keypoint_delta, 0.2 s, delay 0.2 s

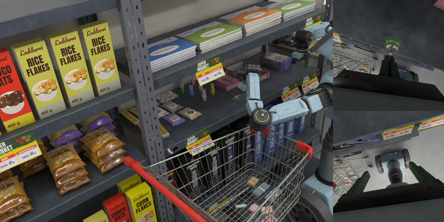R 701 892 1805, 0 100 0, 82 0 57, 110. L 331 961 1661, -20 95 24, 75 -1 66, 3. Camera 1915, -6 51 86, 99 12 0

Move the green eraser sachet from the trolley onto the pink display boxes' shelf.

R500500500 L491533589508499507498498505
